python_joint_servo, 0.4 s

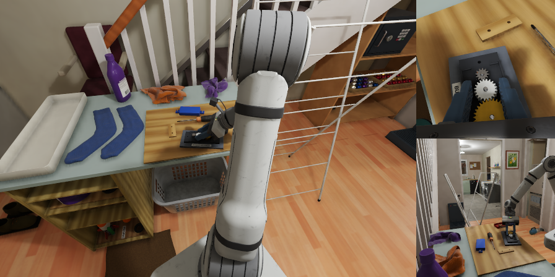R joints 43 19 125 -116 -58 -136, 481 -163 44, 53 55 -65, 72 -70 0, 33. Torso joints 323. Camera -7 106 567, 60 -38 -70, -53 -85 0
arm.servo_j([0.753, 0.339, 2.178, -2.025, -1.006, -2.374])
arm.gripper.move(0.033)
torso.move(0.323)

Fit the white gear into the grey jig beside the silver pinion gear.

arm.servo_j([0.754, 0.313, 2.172, -2.043, -1.020, -2.342])
arm.gripper.move(0.038)
